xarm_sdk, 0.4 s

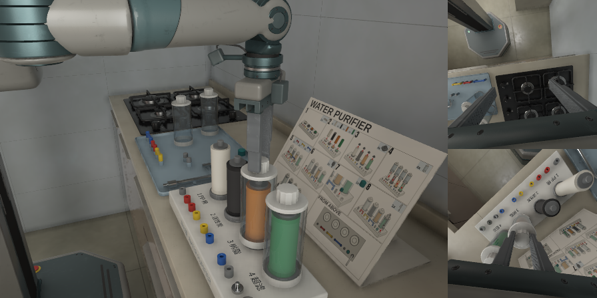R 530 -641 237, 0 0 -100, 76 65 0, 34. L 381 413 452, 0 0 -100, 0 100 0, 128. Base. Camera 239 -1180 532, 34 85 -40, 93 -38 -1
right.set_servo_cartesian([529.8, -640.7, 237.1, 179.8, -0.1, 130.5])
right.set_gripper_position(227)
left.set_servo_cartesian([381.0, 413.5, 452.3, 179.9, -0.1, -179.9])
left.set_gripper_position(850)
base.move(0.0, 0.0, 0.0)

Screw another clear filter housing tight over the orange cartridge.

right.set_servo_cartesian([530.1, -640.8, 236.7, 179.9, -0.1, 71.0])
right.set_gripper_position(162)
left.set_servo_cartesian([381.1, 413.4, 452.3, 180.0, 0.0, -179.9])
base.move(0.1, 0.1, 0.0)
